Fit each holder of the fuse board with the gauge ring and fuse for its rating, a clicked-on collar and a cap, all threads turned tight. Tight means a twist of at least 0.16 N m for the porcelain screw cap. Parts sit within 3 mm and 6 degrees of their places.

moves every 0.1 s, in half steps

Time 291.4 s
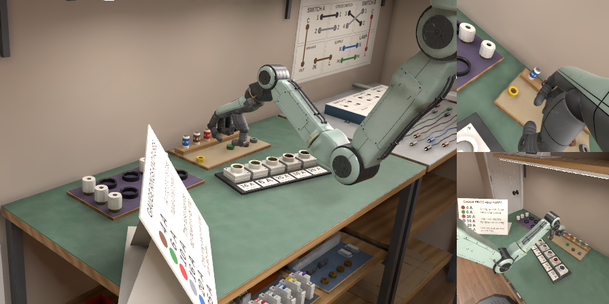C523 R508664655501600499418501558020t522530629i523584630m508553589r487548580e587640582

R403508497501482502500
R429516498501488502500
R460520500501492502500
R483514500
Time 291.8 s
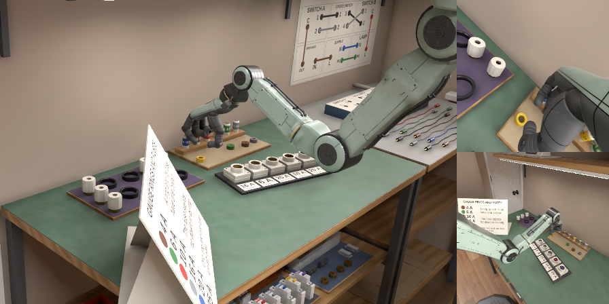C523 R492667654502600500413501549020t522530629i523584630m508553589r487548580e578635586

hold
hold
R504516502
R504532502
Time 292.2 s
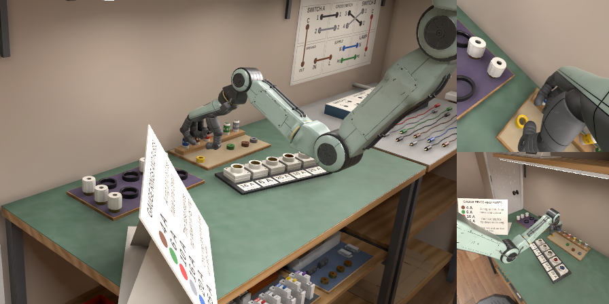C523 R491669655501600500413501549020t522530629i523584630m508553589r487548580e578635586

R503542500
R501544502
R502536499
R500522500
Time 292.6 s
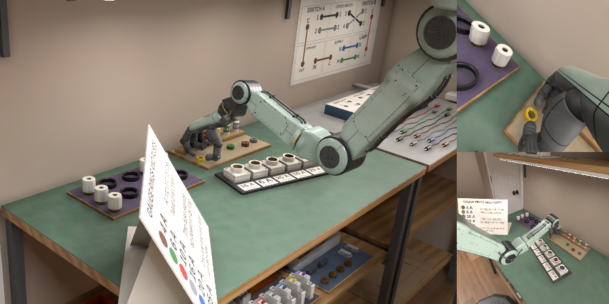C523 R492678655501600500413501549020t522530629i523584630m508553589r487548580e580636585

R500510500501500502500
hold
hold
hold
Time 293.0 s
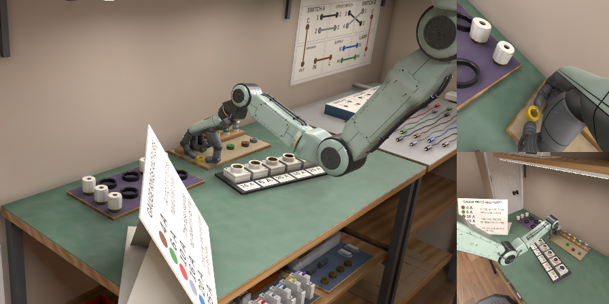C523 R492679655500600500413500549020t522530629i523584630m508553589r487548580e580637584

Ri500498500
Rt500504500i501495500
hold
Rt500504500i501495500
Ri501495500
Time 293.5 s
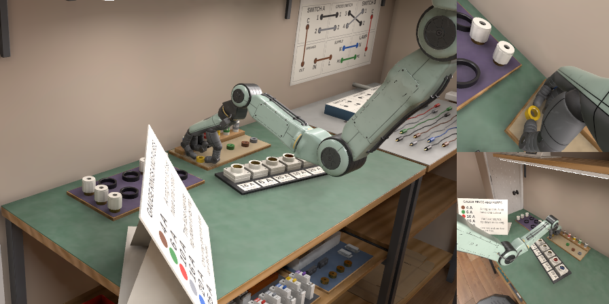C523 R492679655500600500413500549014t523533629i524579630m508553589r487548580e580637584

Rt500502500i500495500
Rt500502500i500495500
Rt500499499i500499499
Rt500502498i500498498m500500498r500500498
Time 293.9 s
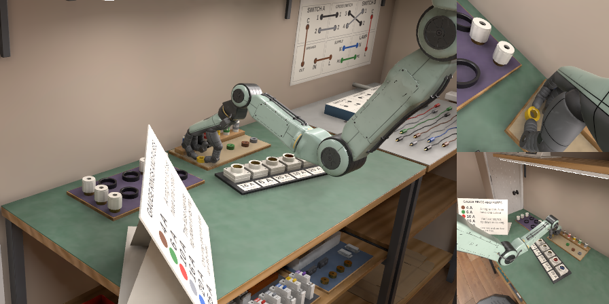C523 R492679655500600500413500549011t522534629i524575631m508553589r487548580e580637584

Rt501505497i501496497m500500496r500500496
hold
Rt500505499i501494499m500500496r500500496
Ri501494498m500500496r500500497
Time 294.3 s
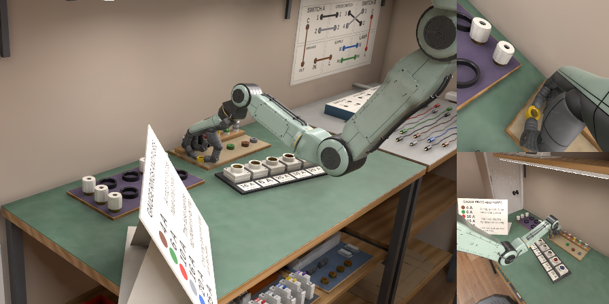C523 R492679655500600500413500549009t523535628i524575630m508553585r487548575e580637584

Rm500500496r500500497
Rm500500496r500501497
hold
R500498500m500500496r500501497
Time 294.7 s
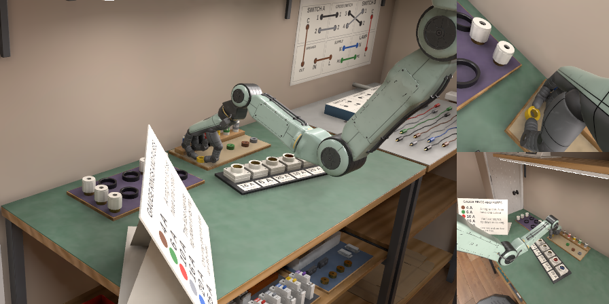C523 R492679655500600500413500549009t522535629i524575630m508553580r487549571e580637584

R500492500
R500482500m500501497r500501497
R504468499
R512458499
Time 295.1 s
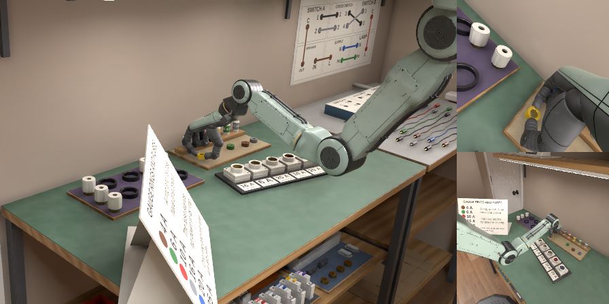C523 R492675655500600500413500549010t522535629i524575630m508554576r487550568e580637584

R535446497r500501499
R558442492
R579454489
R591470488
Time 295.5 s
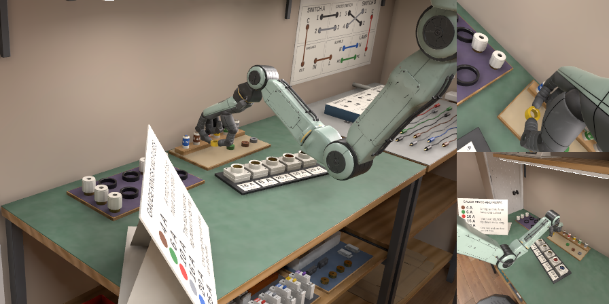C523 R504664653499600501413499549010t522535629i524575630m508554576r487551567e586639583

R597486486
R599494486
R599500486
R597502486
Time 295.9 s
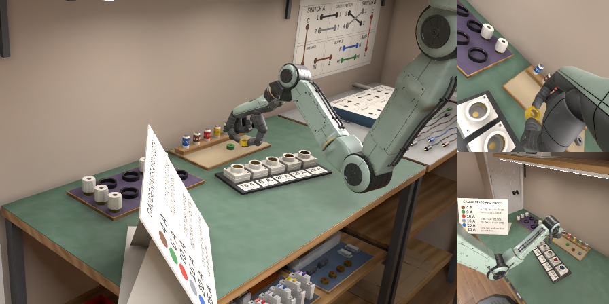C523 R525661650499600501413499549010t522535629i524575630m508554576r487551567e597645577

R595506487
R588512488
R563518491
R535522497
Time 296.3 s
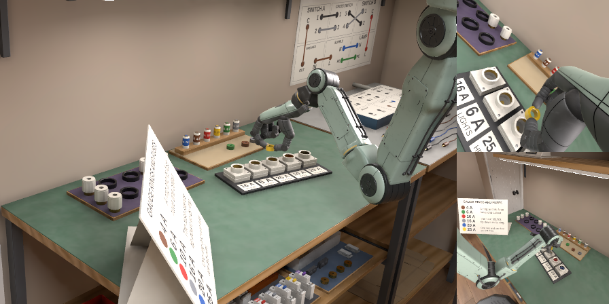C523 R543663648499600501413499549010t522535629i524575630m508554576r487551567e606648570

R514516499
hold
R500500500499500498500
hold
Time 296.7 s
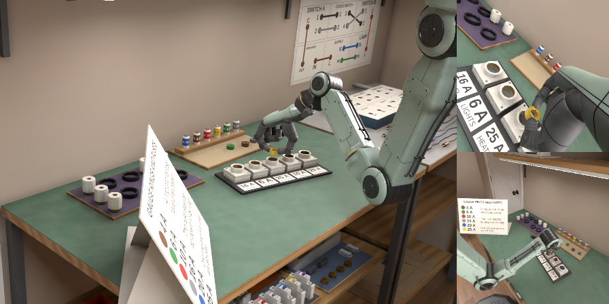C523 R545666648500600500413500549010t522535629i524575630m508554576r487551567e607648569

R500502500
R499514498
R497524500
R497524500
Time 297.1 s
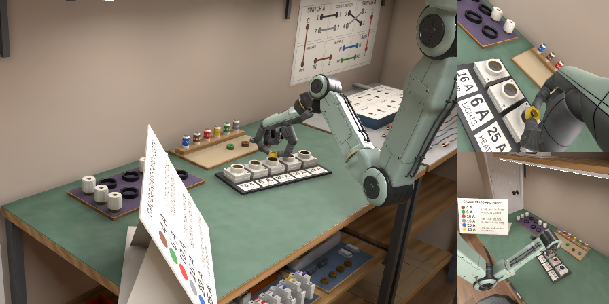C523 R545668648500600500413500548010t522535629i524575630m508554576r487551567e607649568

R500520500
R502512499
hold
hold
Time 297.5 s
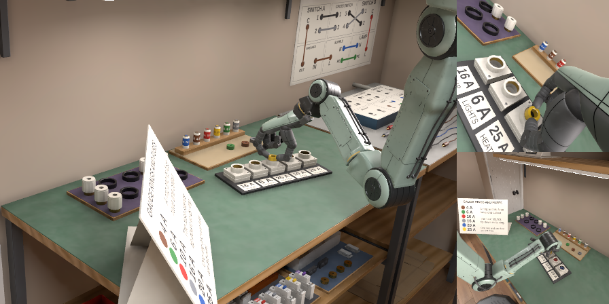C523 R545671648500600500413500549010t522535629i524575630m508554576r487551567e608649567

hold
Rt500502499i500497499
R500502500t500501500i500499500
Rt500499500i500501500
hold
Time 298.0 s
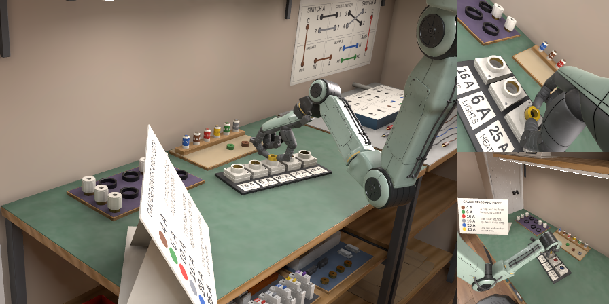C523 R545671648500600500413500549012t522534629i524576630m508554576r487551567e608649567

Rt500498500i500501500
Rt500498500i500502500
Rt500494501i499506500m500500501r500500501
Rt500493501i499509500m500499506r500498506
Rt500493501i498509501m500498509
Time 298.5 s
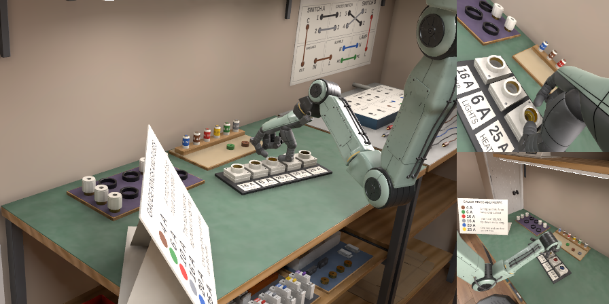C523 R545671648500600500413500549021t522528629i523583630m508553580r487550571e608649567

Rt500496500i499504501m500498509r500499506
Rt500501499i500499500m500500507r500499506
Rt500503499i500498500r500499506
R500494500m500501503
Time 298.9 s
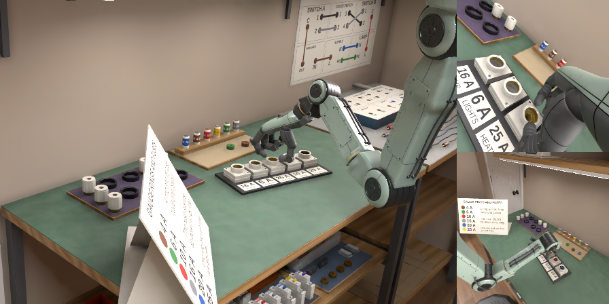C523 R545671648500600500413500549021t522528629i523584630m508552588r487548578e608649567

R500488500
R495480506500504500500r500500501
R486472515500510500500
R474472529500518500500
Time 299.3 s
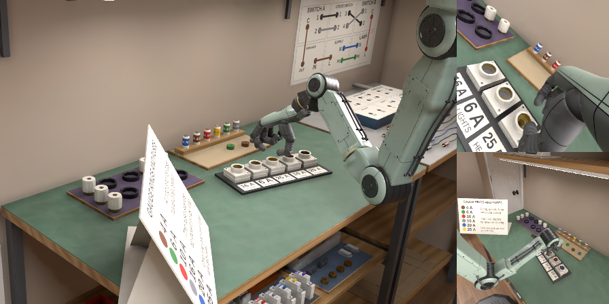C523 R543666650500600500415500553020t522529628i523584630m508553590r487548580e606648569

R462480546500528500500
R456490555500534500500
R454496556501534502500
R454498556503534500500
